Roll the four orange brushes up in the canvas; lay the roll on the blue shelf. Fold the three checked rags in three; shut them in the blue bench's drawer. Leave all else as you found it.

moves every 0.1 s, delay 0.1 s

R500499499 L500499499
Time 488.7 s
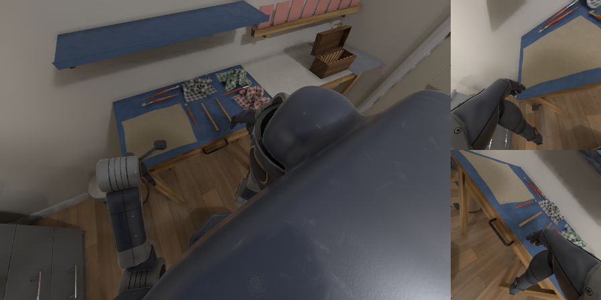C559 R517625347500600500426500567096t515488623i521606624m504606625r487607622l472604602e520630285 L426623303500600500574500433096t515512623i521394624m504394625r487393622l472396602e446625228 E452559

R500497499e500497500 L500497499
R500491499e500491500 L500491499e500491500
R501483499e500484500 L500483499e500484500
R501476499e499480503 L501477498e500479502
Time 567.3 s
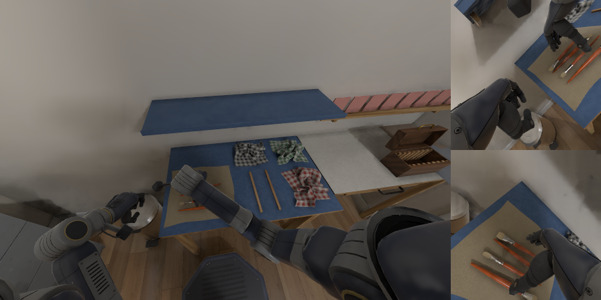C549 R468647324508599486486515598096t515488623i521606624m504606625r487607622l472604603e531627274 L419640301501600508488508401007t518469606i518437608m507457574r490460566l479461560e450631218 E491549

R501507499
R500507499
R500508499
R501507499
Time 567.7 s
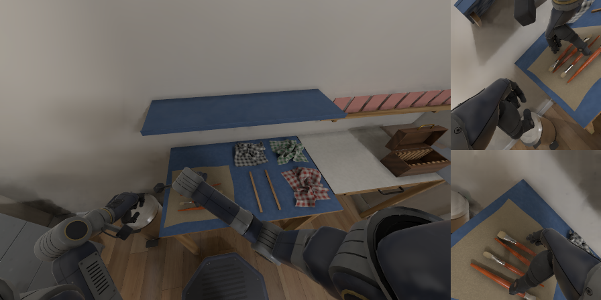C549 R468650324508599485487515598096t515488623i521606624m504606625r487607622l472604602e532628273 L419640301501600508488508401007t518469606i518437608m507457574r490460566l479461560e450631218 E491549

R501505499
R501504499
hold
hold
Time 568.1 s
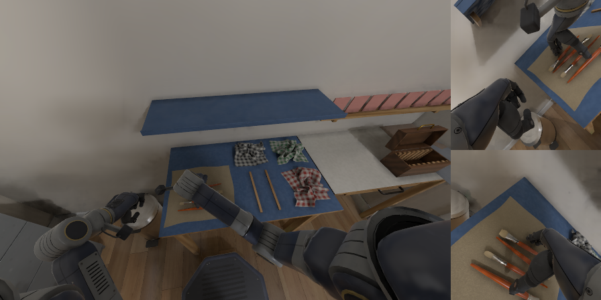C549 R468653324508599486487515598096t515488623i521606624m504606625r487607622l472604602e533628272 L419640301501600508488508401007t518469606i518437608m507457574r490460566l479461560e450631218 E491549

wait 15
Rm499501500
hold
R501500498499501502500
R501499496499501503500
R502499495499501504500
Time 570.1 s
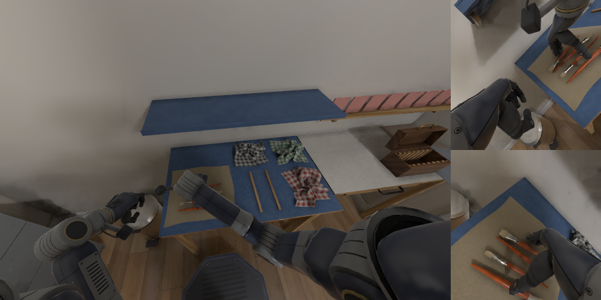C549 R468653324506599485487515598096t515488623i521606624m503608625r487607622l472604602e533628272 L419640301501600508488508401007t518469606i518437608m507457574r490460566l479461560e450631218 E491549

R502499495499501504500m500499500
R501499495500500504500
R501499495500500504500m501498500
R502499494m501499500
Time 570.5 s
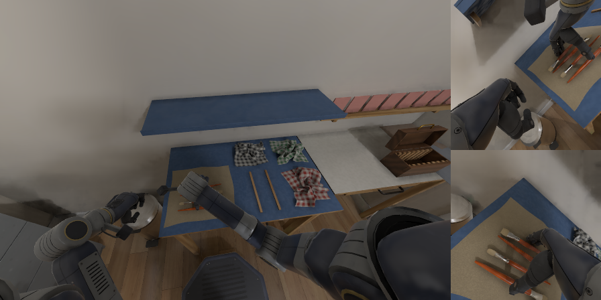C549 R468652322500599485487515598096t515487623i521606624m503607625r487607622l472604602e536630269 L419640301501600508488508401007t518469606i518437608m507457574r490460566l479461560e450631218 E491549

R501499494
R501499494
R501499494
R501500493
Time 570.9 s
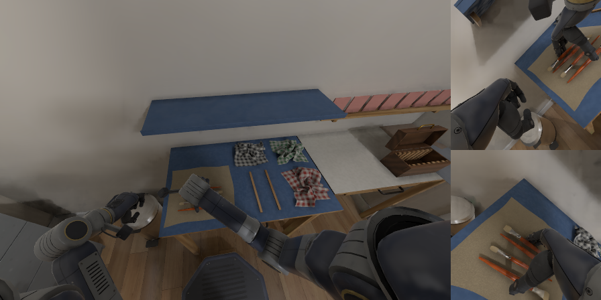C549 R468652320499599484487515598096t515487623i521606624m504606625r487607622l472604602e536630268 L419640301501600508488508401007t518469606i518437608m507457574r490460566l479461560e450631218 E491549

R502500493
R502499494
R501499495
R501500494
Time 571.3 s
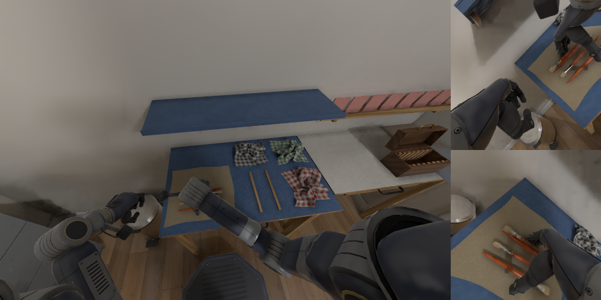C549 R469652317499599484487515598096t515487623i521606624m504606625r487607622l472604602e537630267 L419640301501600508488508401007t518469606i518437608m507457574r490460566l479461560e450631218 E491549

R502500494
R502499494
R501499494
R501500494
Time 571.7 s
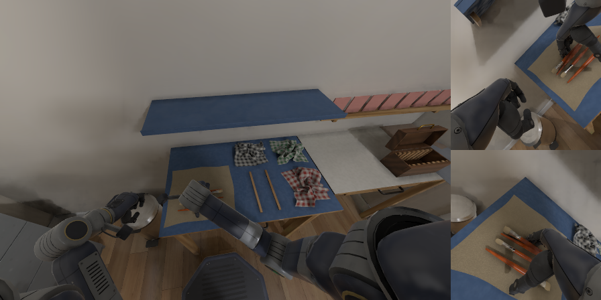C549 R469652315499599484487515598096t515487623i521606624m504606625r487607622l472604602e538631266 L419640301501600508488508401007t518469606i518437608m507457574r490460566l479461560e450631219 E491549

R501500494
R501499493
R502499493
R502500494
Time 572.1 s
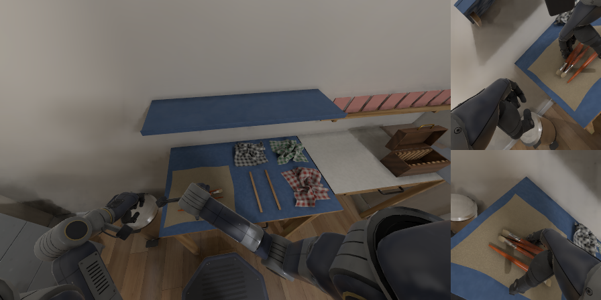C549 R469652312499599484487515598096t515487623i521606624m504606625r487607622l472604602e539631264 L419640301501600508488508401007t518469606i518437608m507457574r490460566l479461560e450631219 E491549

R501500494
hold
hold
hold
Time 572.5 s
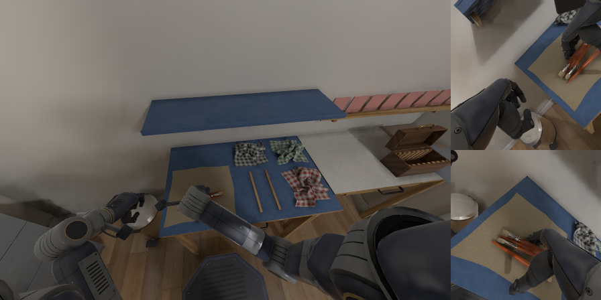C549 R469652311499599484487515598096t515487623i521606624m504606625r487607622l472604602e539631264 L419640302501600508488508401007t518469606i518437608m507457574r490460566l479461560e450631219 E491549

hold
hold
hold
hold
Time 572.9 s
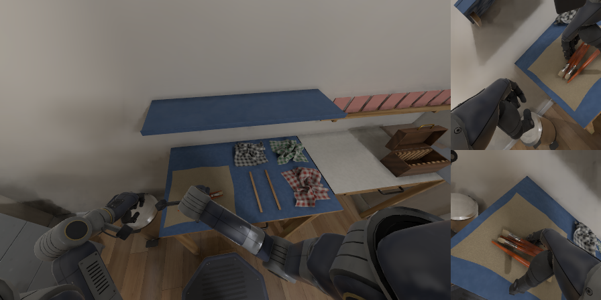C549 R469652311499599484487515598096t515487623i521606624m504606625r487607622l472604602e539631264 L419640302501600508488508401007t518469606i518437608m507457574r490460566l479461560e450631219 E491549

hold
hold
hold
hold
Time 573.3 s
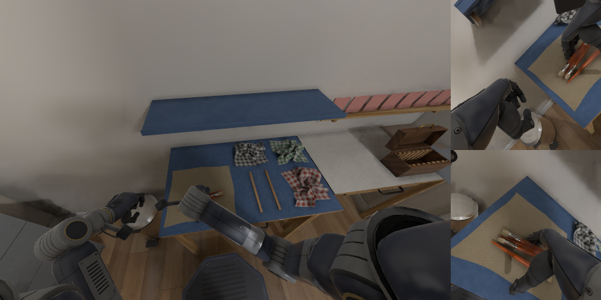C549 R469652311499599484487515598096t515487623i521606624m504606625r487607622l472604602e539631264 L419640302501600508488508401007t518469606i518437608m507457574r490460566l479461560e450631219 E491549

hold
hold
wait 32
R504500501
R507500503
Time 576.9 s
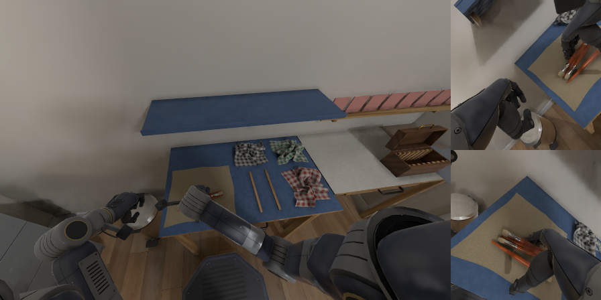C549 R470652311499599484487515598096t515487623i521606624m504606625r487607622l472604602e539631264 L419640302501600508488508401007t518469606i518437608m507457574r490460566l479461560e450631219 E491549

R507499503
R507499503
R507500502
R507500501
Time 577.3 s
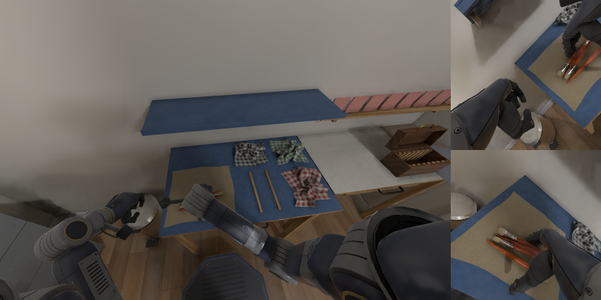C549 R472652312499599484487515598096t515487623i521606624m504606625r487607622l472604602e540632263 L419640302501600508488508401007t518469606i518437608m507457574r490460566l479461560e450631219 E491549

R507499500
R507499500
R507500501
R507500501
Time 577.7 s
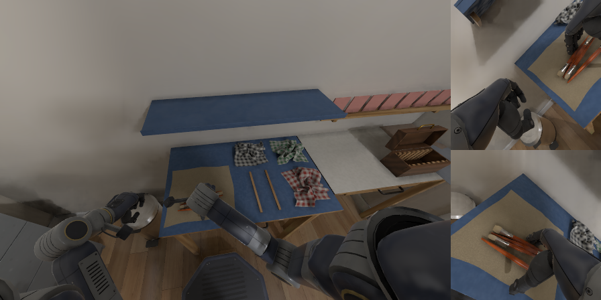C549 R475652313499599484487515598096t515487623i521606624m504606625r487607622l472604602e542632261 L419640302501600508488508401007t518469606i518437608m507457574r490460566l479461560e450631219 E491549

R505500498
R502499495
R501499494
R501500495
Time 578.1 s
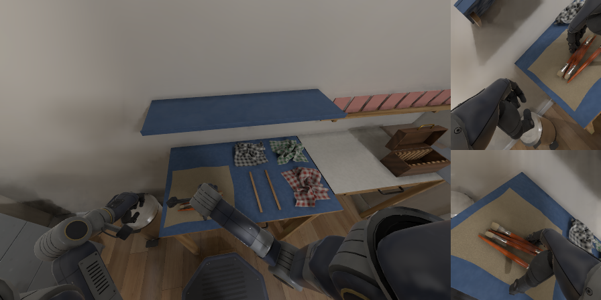C549 R477652312499599484487515598096t515487623i521606624m504606625r487607622l472604602e543632260 L419640302501600508488508401007t518469606i518437608m507457574r490460566l479461560e450631219 E491549

R501500495
R502499494
R502499494
R501500495
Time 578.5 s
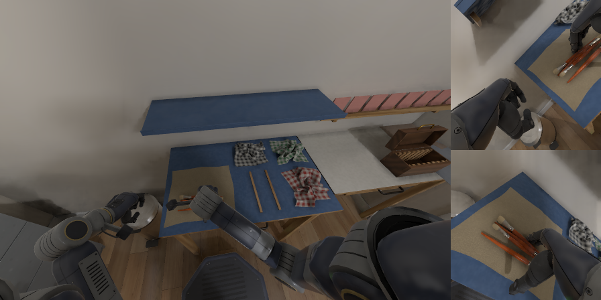C549 R477652310499599484487515598096t515487623i521606624m504606625r487607622l472604602e544632259 L419640302501600508488508401007t518469606i518437608m507457574r490460566l479461560e450631219 E491549

R501500495
R501499495
hold
R500500498
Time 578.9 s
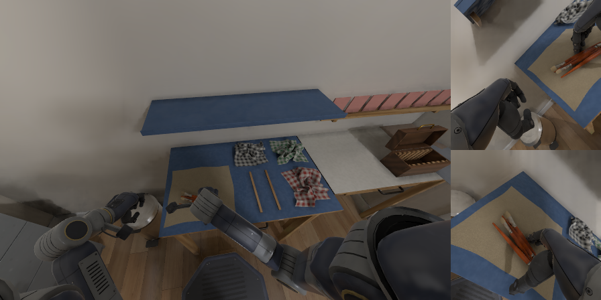C549 R478652308499599484487515598096t515487623i521606624m504606625r487607622l472604602e545632258 L419640302501600508488508401007t518469606i518437608m507457574r490460566l479461560e450631219 E491549

hold
hold
hold
hold
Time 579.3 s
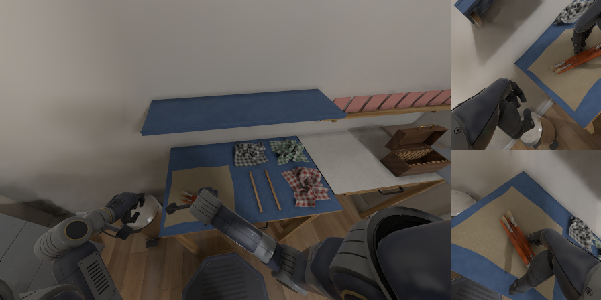C549 R477652308499599484487515598096t515487623i521606624m504606625r487607622l472604602e545632258 L419640302501600508488508401007t518469606i518437608m507457574r490460566l479461560e450631219 E491549

hold
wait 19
R499500502
R496499506
R495499507
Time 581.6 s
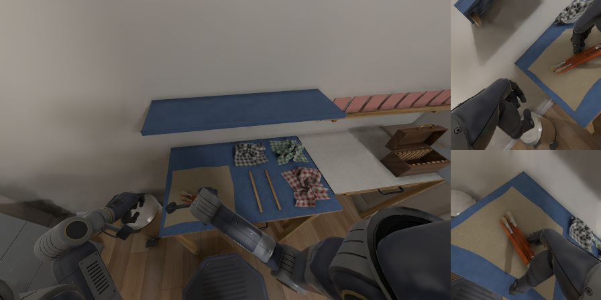C549 R476652310499599484487515598096t515487623i521606624m504606625r487607622l472604602e544632259 L419640302501600508488508401007t518469606i518437608m507457574r490460566l479461560e450631219 E491549

R496499507
R496499507
R495499507
R492500505
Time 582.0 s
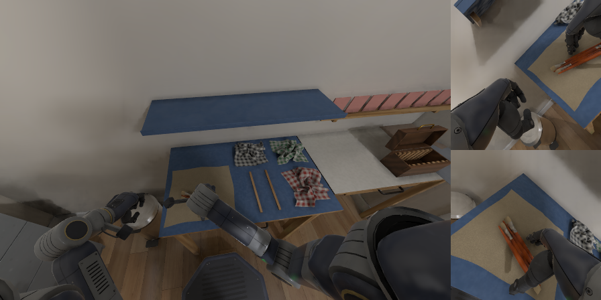C549 R474652313499599484487515598096t515487623i521606624m504606625r487607622l472604602e541632262 L419640302501600508488508401007t518469606i518437608m507457574r490460566l479461560e450631219 E491549

R489500504
R488500504
R488499504
R488499504
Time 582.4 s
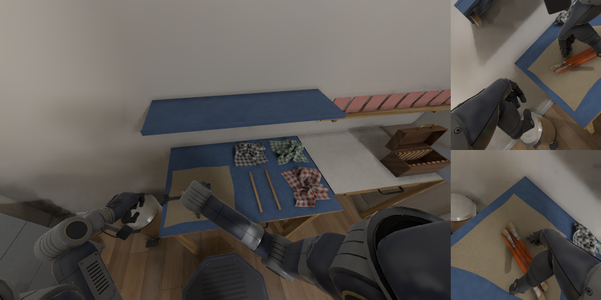C549 R470652315499599484487516598096t515487623i521606624m504606625r487607622l472604602e538631265 L419640302501600508488508401007t518469606i518437608m507457574r490460566l479461560e450631218 E491549

R488499504
R488500504
R489500504
R494499500
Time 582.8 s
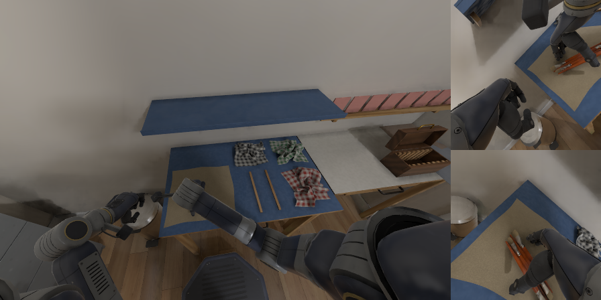C549 R463652317499599484487515598096t515487623i521606624m504606625r487607622l472604602e533629270 L419640301501600508488508401007t518469606i518437608m507457574r490460566l479461560e450631218 E491549

R499499495
R501499494
R502500494
R502500493
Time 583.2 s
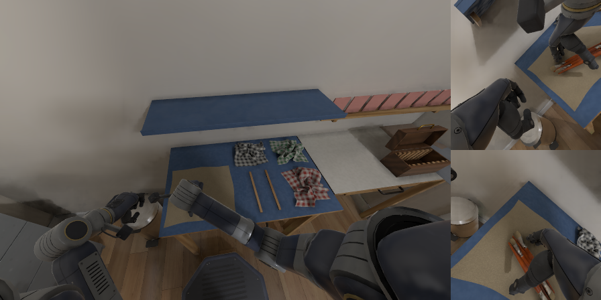C549 R463652316499599484487515598096t515487623i521606624m504606625r487607622l472604602e534629269 L419640301501600508488508401007t518469606i518437608m507457574r490460566l479461560e450631218 E491549

R502500493
R502499494
R501499494
R501500494
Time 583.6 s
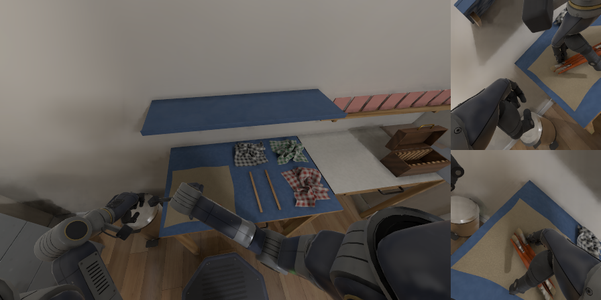C549 R463652313499599484487515598096t515487623i521606624m504606625r487607622l472604602e534630268 L419640301501600508488508401007t518469606i518437608m507457574r490460566l479461560e450631218 E491549

R502500494
R502499494
R502499494
hold
